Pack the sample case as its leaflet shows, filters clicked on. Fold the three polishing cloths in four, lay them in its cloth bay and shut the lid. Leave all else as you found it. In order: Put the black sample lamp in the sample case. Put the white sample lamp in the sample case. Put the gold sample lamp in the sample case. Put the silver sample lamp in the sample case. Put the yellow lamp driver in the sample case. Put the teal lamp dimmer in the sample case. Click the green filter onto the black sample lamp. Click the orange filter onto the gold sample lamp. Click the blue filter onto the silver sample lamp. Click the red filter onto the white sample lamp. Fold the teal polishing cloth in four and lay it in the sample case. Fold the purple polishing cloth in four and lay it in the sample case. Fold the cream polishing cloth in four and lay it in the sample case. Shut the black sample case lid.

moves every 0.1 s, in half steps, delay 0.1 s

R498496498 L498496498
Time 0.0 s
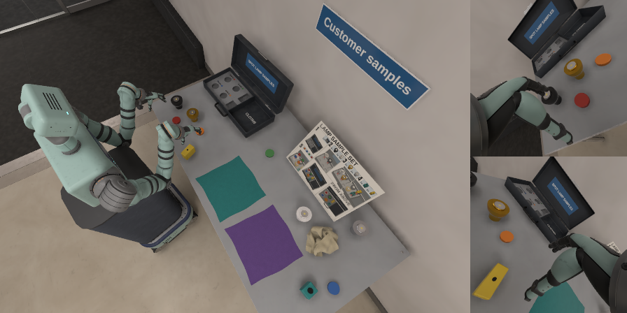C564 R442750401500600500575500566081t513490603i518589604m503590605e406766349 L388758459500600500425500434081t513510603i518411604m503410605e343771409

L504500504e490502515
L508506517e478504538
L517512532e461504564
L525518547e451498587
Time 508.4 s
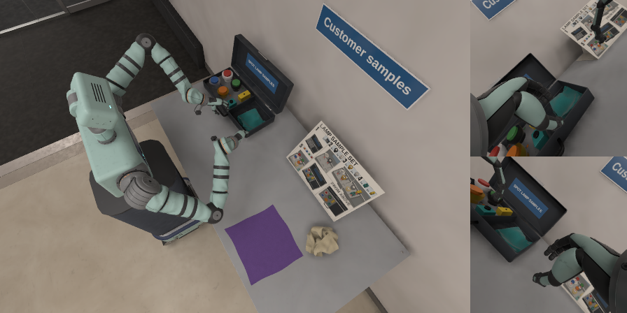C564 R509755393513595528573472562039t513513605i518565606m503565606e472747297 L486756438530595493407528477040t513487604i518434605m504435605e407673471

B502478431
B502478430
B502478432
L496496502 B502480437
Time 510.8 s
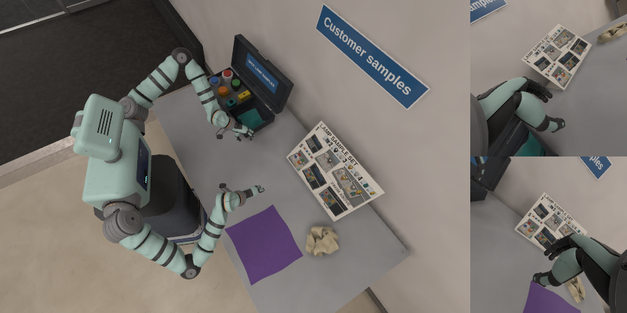C564 R519755330522595522590472533039t513513605i518565606m503565606e452747253 L511757406523597488403522496047t512490604i518431605m504431605e440672453

L496504580501484506500t500502500i500498500m500498500e468510535
L498508580501484506500i500498500m500498500e470516533
L498508576501484506500t500502500i500498500m500498500
L500508574502484504500t500502500i500498500m500498500
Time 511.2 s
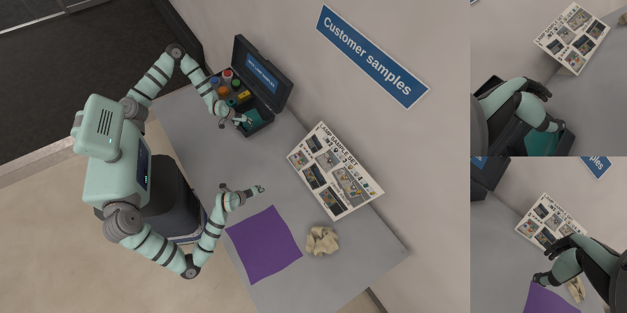C564 R519755330522595522590472533039t513513605i518565606m503565606e452747253 L510759424519598491403518484050t512492604i518429605m504429605e433674461

L503510571502484504500t500502500i500498500m500498500e484512516
L505510571501484506500t500502500i500498500m500498500e486520517
L507510569501484506500t500502500i500498500m500498500
L509512567501484506500t501502500i500498500m500498500
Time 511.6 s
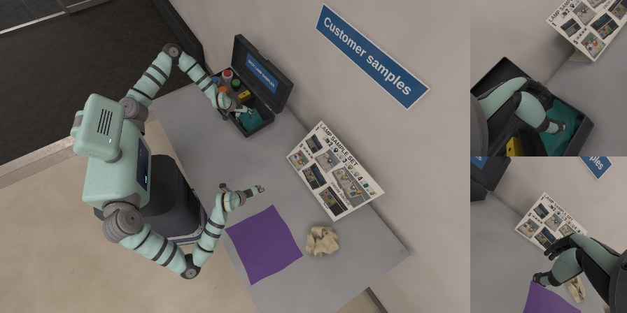C564 R519755330522595522590472533039t513513605i518565606m503565606e452747253 L511762440516599493405514473055t512494604i518427605m504427605e429677464

L511512566503484506500t501503500i500498500m500498500e506514501
L511514564504484504500i500498500m500498500e506520503
L514518562501484506500t500502500e512520497
L516524560501484506500e519524494
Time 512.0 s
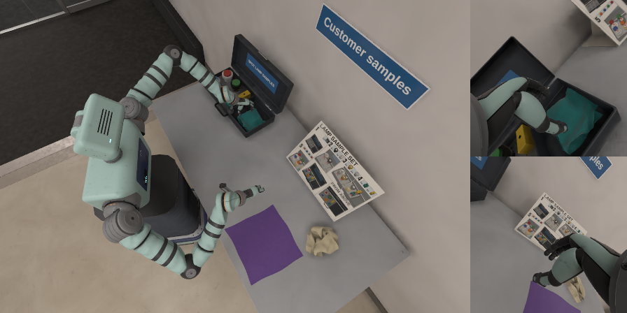C564 R519755330522595522590472533039t513513605i518565606m503565606e452747253 L514766455512599496408509462059t513497604i518425605m504425605e430680465

L518534556501484508500e527530489
L520542554501486508500e530538485
L519546548503488506500e532548485
L516540538503488506500e530544483
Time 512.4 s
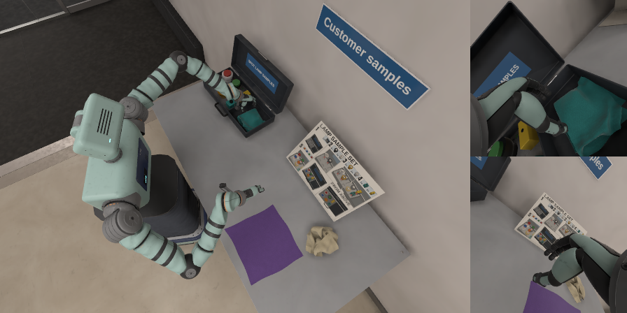C564 R519755330522595522590472533039t513513605i518565606m503565606e452747253 L519776467506600498412504452060t513497604i518425605m504424605e436688462

L511528525502492504500e524532484
L508516515500496502500e518520486
L503506506
hold
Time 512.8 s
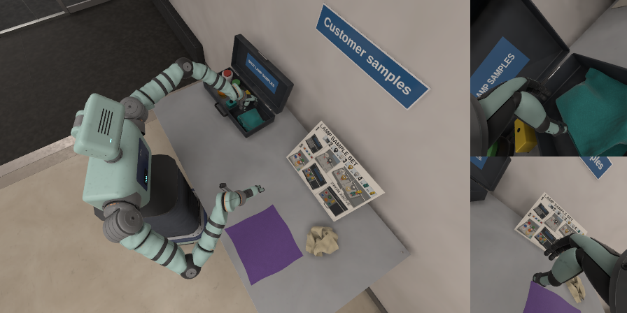C564 R519755330522595522590472533039t513513605i518565606m503565606e452747253 L521781472503600498414501448060t513497604i518425605m504424605e439693460

L496496498
hold
hold
L498502498
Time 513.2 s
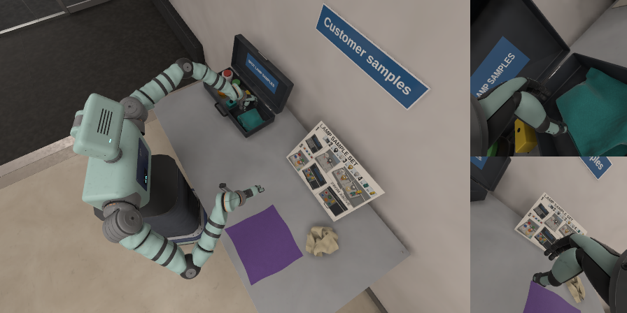C564 R519755330522595522590472533039t513513605i518565606m503565606e452747253 L521781471503600498414502448060t513497604i518425605m504424605e439693460

L498506498
L498512498
L496516498502498500500
L496520498
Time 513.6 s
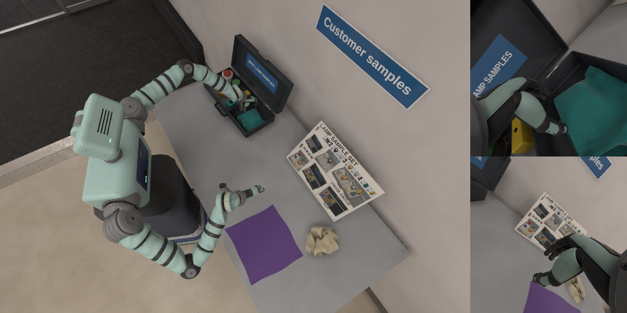C564 R519755330522595522590472533039t513513605i518565606m503565606e452747253 L521784471503600498415502448060t513497604i518425605m504424605e440695459

L496522498
L498522498
L498522498
L498520498
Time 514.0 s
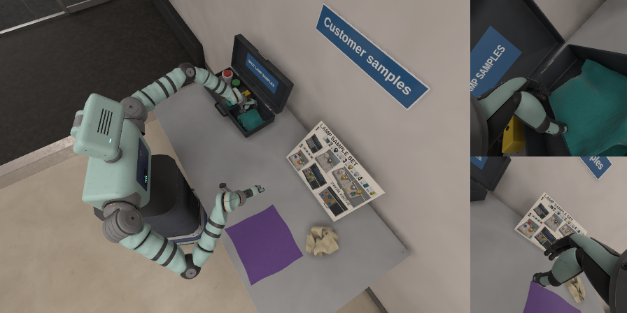C564 R519755330522595522590472533039t513513605i518565606m503565606e452747253 L521790471503600499415502448060t513497604i518425605m504424605e442700458

L496520498
L496518498
L498516500
L498510498
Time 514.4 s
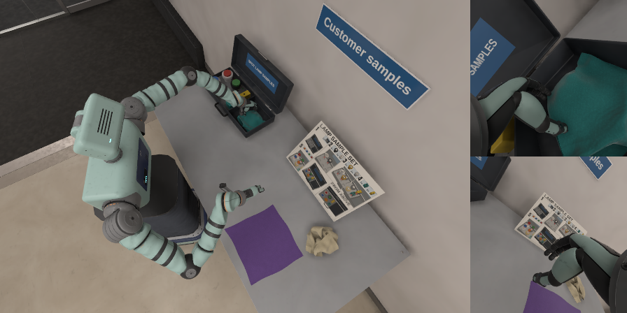C564 R519755330522595522590472533039t513513605i518565606m503565606e452747253 L521794471503600499415502448060t513497604i518425605m504424605e442703457

L498504496
L496500498
hold
hold
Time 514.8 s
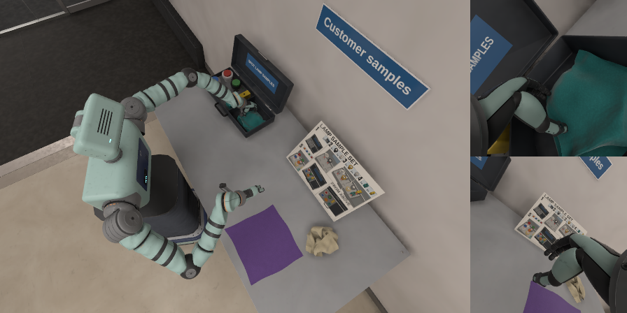C564 R519755330522595522590472533039t513513605i518565606m503565606e452747253 L521795471503600499415502448060t513497604i518425605m504424605e443704457

hold
hold
hold
L496496496
Li499499500
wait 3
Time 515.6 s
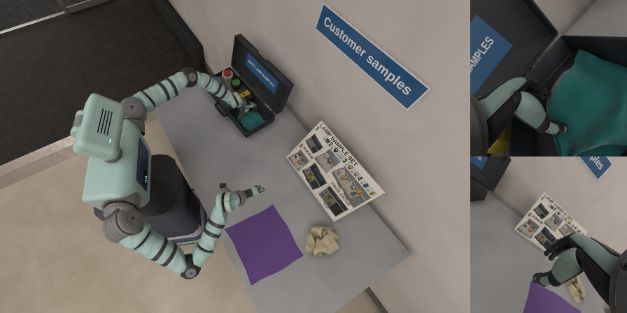C564 R519755330522595522590472533039t513513605i518565606m503565606e452747253 L521795471503600499415502448061t513497604i517424605m503424605e442704457

L498498498i501500500
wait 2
L496498498
L496500498
hold
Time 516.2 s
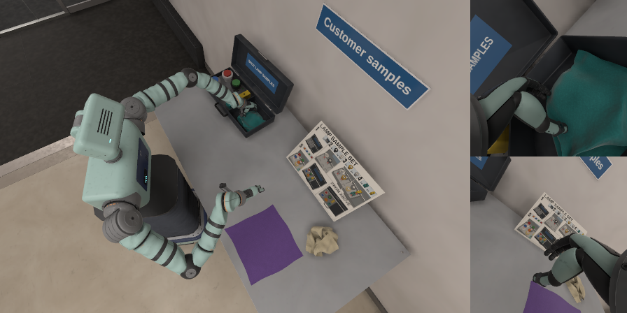C564 R519755330522595522590472533039t513513605i518565606m503565606e452747253 L521796471503600499415502448060t513497604i518424605m504424605e443705457

L498498500
hold
L496500498
hold
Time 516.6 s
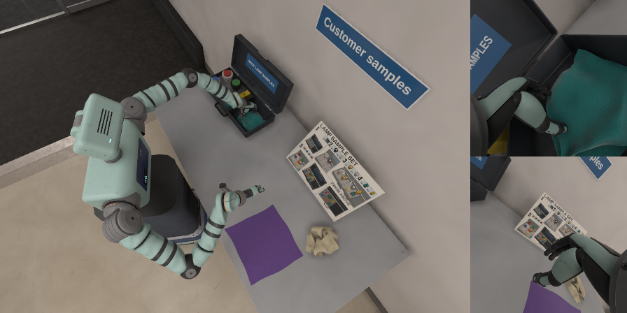C564 R519755330522595522590472533039t513513605i518565606m503565606e452747253 L521796471503600499415502448060t513497604i518424605m504424605e443705457

Li499500500
hold
L498500498
hold
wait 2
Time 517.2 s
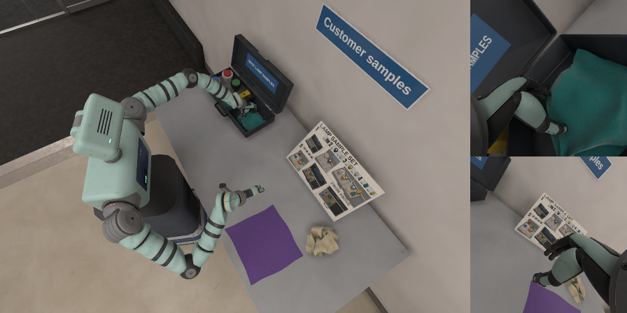C564 R519755330522595522590472533039t513513605i518565606m503565606e452747253 L521796471503600499415502448060t513497604i517424605m503424605e443705456

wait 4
L498490500i501500500
L498480500
L498468500
L496458500
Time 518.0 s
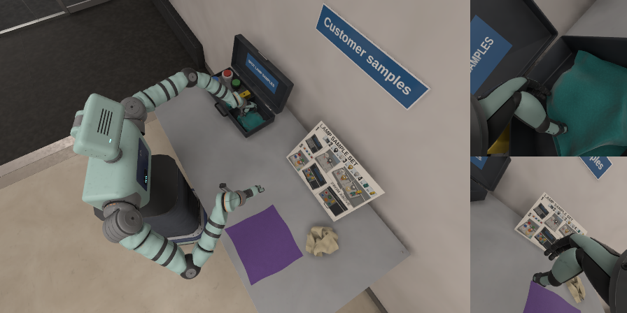C564 R519755330522595522590472533039t513513605i518565606m503565606e452747253 L521794471503600499415502448060t513497604i518424605m503424605e442703457

L496450500
L496450498500502498500
L494450495500504496500
L495452493500504496500
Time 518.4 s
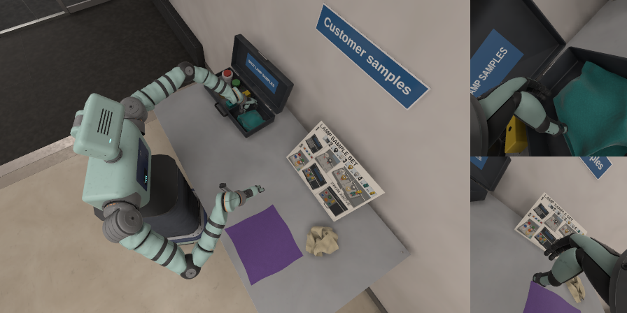C564 R519755330522595522590472533039t513513605i518565606m503565606e452747253 L521784471504600499414503449060t513497604i518425605m503424605e439695461

L493454489500506496500
L492452483499508494500
L488454479499506494500e481468510
L487456474499506494500
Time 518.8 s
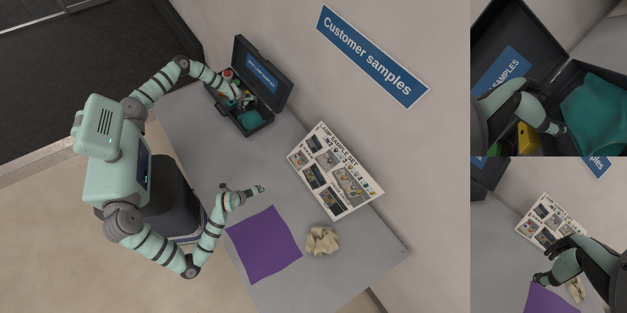C564 R519755330522595522590472533039t513513605i518565606m503565606e452747253 L520774469508600498412507453060t513497604i518424605m503424605e434689464

L489462473499506494500
L489468475500506496500
L492476481500504496500
L493484487
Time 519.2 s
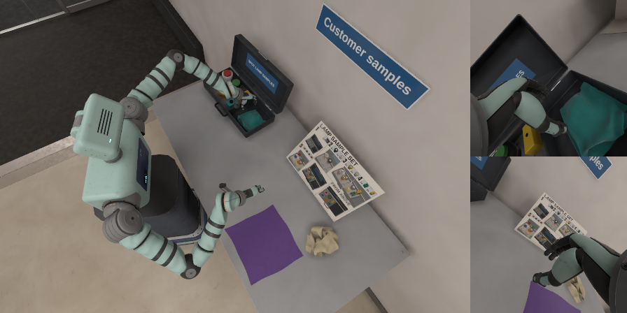C564 R519755330522595522590472533039t513513605i518565606m503565606e452747253 L518767463512599498411510456060t513497604i518424605m503424605e430685466

L495492493498502500500
hold
L498496498500500500500
hold
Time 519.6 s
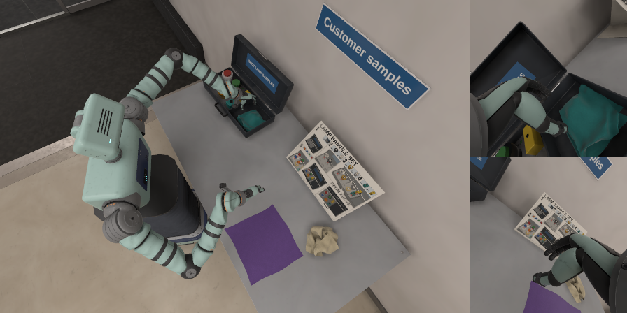C564 R519755330522595522590472533039t513513605i518565606m503565606e452747253 L517766462513599497410510457060t513497604i518424605m503424605e429685466

hold
hold
B501495501
B502487503
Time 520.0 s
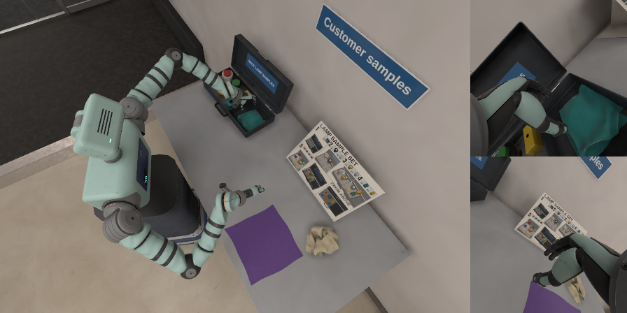C564 R519755330522595522590472533039t513513605i518565606m503565606e453747253 L517766462513599497410510457060t513497604i518424605m503424605e429685465

B503478505
B505469507
B506461509
B507453511
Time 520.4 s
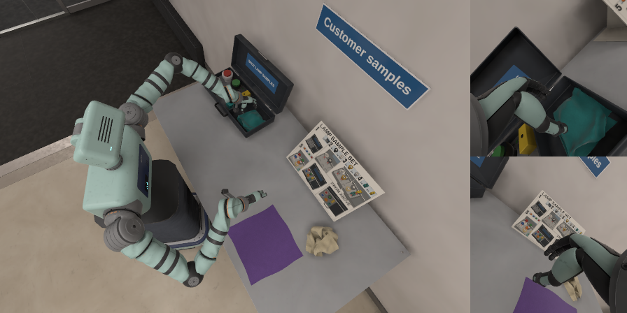C564 R523755320522595522589472535039t513513605i518565606m503565606e458747241 L519766452513599498411510455060t513497604i518424605m503424605e431684454

B509447513
B510442514
B510438515
B511435515
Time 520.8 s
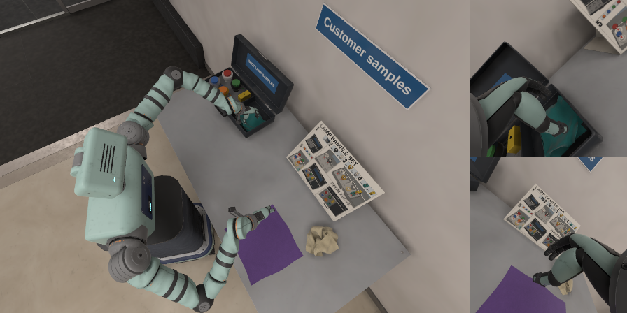C564 R531755302521595523588472538039t513513605i518565606m503565606e469747220 L521766433513599498413510451060t513497604i518424605m503424605e433685431

B511433515
B511432516
B511433516
B511435515
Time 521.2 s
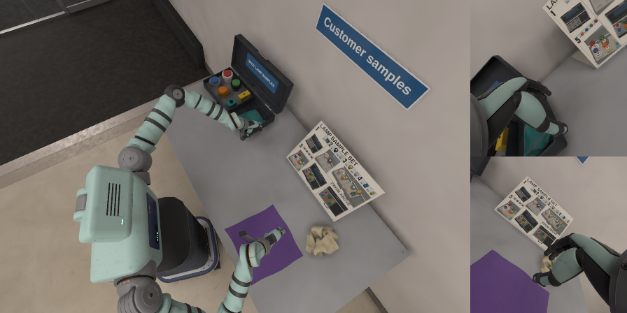C564 R542755280519595524586472543039t513513605i518565606m503565606e484747196 L525766411513599499416510447060t513497604i518424605m503424605e437685405

B510439514
B509443514
B508449512
B507455510
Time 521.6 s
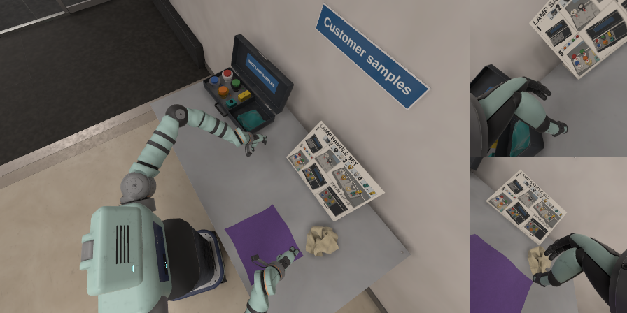C564 R552755262518595525584472546039t513513605i518565606m503565606e497747176 L530766392513599500418510444060t513497604i518424605m503424605e442685383

B506463509
B505471507
B503479505
B501489503
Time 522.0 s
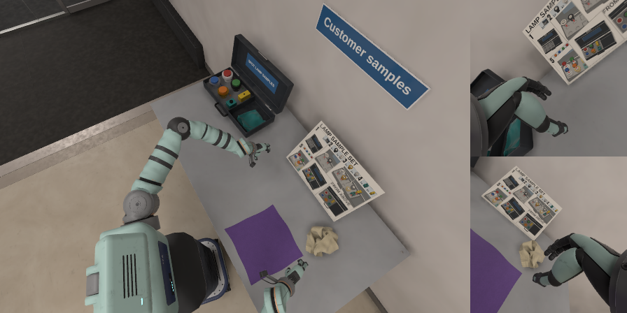C564 R558755252518595526583472548039t513513605i518565606m503565606e505747165 L533766382513599500419510442060t513497604i518424605m503424605e445685371

hold
hold
hold
hold
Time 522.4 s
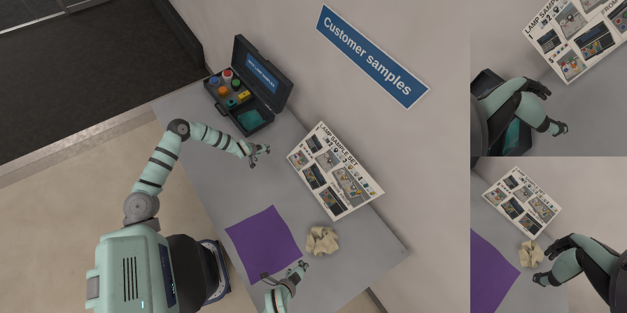C564 R557755253518595525583472548039t513513605i518565606m503565606e505747165 L532766382513599500419510442060t513497604i518424605m503424605e445685370

hold
hold
hold
hold
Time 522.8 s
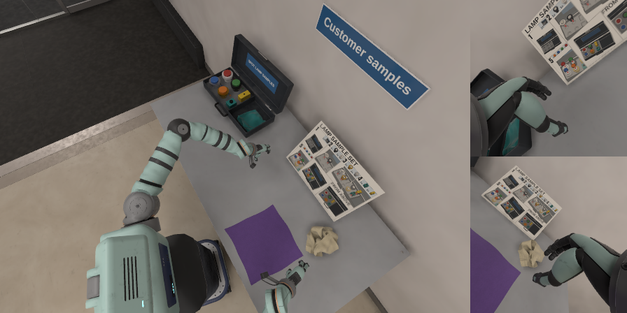C564 R558755252518595526583472548039t513513605i518565606m503565606e505747165 L533766382513599500419510442060t513497604i518424605m503424605e445685370

hold
R492500501500496500500 L501498486500506500500t500499500
R486502501498492500500 L507498469502512500500i499500500
R480506502496486502500 L511498449502518500500t500495500i499503500m500502500
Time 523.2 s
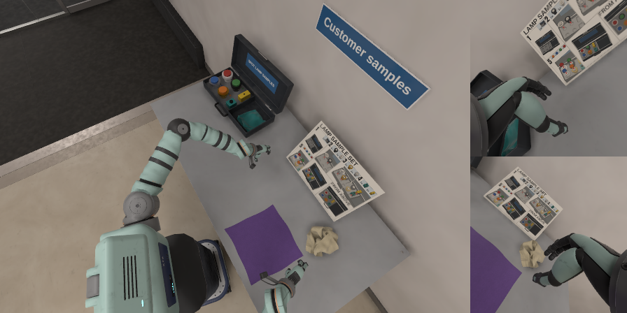C564 R556755253517595525581472551039t513513605i518565606m503565606e505747164 L533766379513599500417511445060t513497604i518424605m503424605e445685370

R474508503496480502500 L515498435502524502500t500498500i500502500
R469510505496478502500 L518502429502528502500t500497500i500502500
R467512507494476501500 L518502427502530502500t500492500i500505500m500503500
R465512508494476501500 L518504427502530502500t500499500i500501500m500501500e534498483
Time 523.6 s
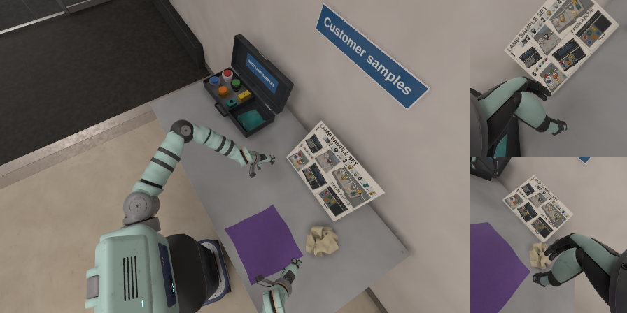C564 R550759254512596523572475564039t513513605i518565606m503565606e505746162 L537767364511599499407510463053t513493604i518428605m504426605e449685368

R465512508496476502500m500499500 L520504430502530500500t500494500i500504500m500503500
R467514507496476502500 L517506431502530500500t500501500i500501500m500503500
R467514509494476501500t500501500i500499500 L515506433502530502500t500499500i500502500
R469514509494476503500 L517506435502532502500t500498500i500502500m500501500
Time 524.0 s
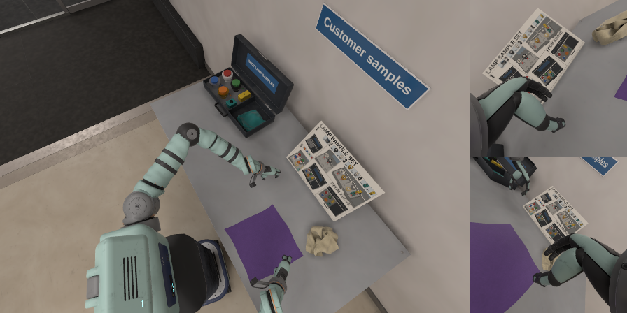C564 R543762256508597521560479577039t513513605i518565606m503565606e505745161 L541769349509600498401509486047t513490605i518430605m504430605e456685364

R469516509494476503500 L517506437502532502500t500492500i500505500m500502500
R469516509494478501500 L514508439502530502500t500499500i500501500m500501500
R467516509494478501500 L514508439502530502500t500495500i500504500m500503500
R467516509496476502500 L514508441502530500500t500502500i500501500m500503500e547488457
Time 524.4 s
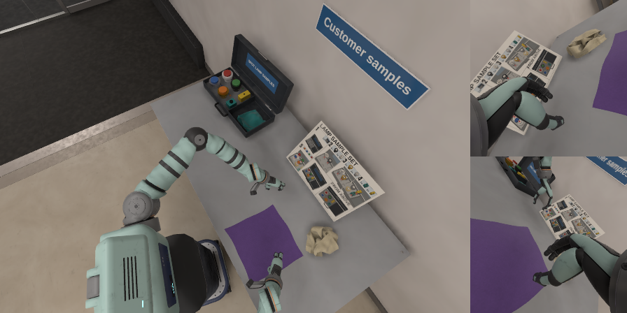C564 R536766258503598517545484588038t513514605i518564606m503565606e505744161 L546771336507600498401507510041t513486605i518433605m504431605e464684358

R469516509496476502500 L514510441502530500500t499500500i500502500
R469516511494476501500 L514510443502530502500t500498500i500502500m500501500
R469518511494476501500 L514510447502530502500t500499500m500503500
R469518511494476501500 L513508451502530502500t500497500i500502500m500501500
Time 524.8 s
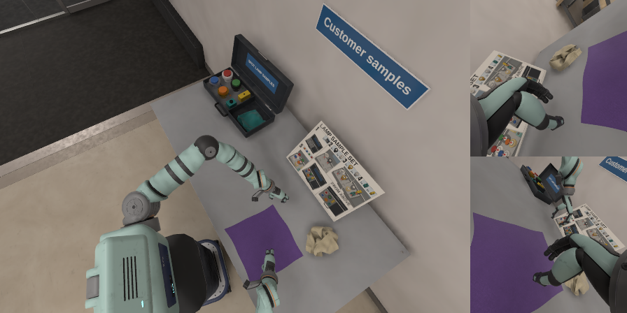C564 R529771261499599513529488595038t513514605i518564606m503565606e506744163 L549774324506600498406506532037t513485605i518436605m504434605e476679344

R469518511494476501500 L511508451502528502500t500501500i500501500m500503500
R467516511496474500500 L511508451502528500500e532512445
R464516514496470500500 L511510449502530500500t500501500m500501500e524524462
R462514516496470498500 L511512449502530502500e526530461
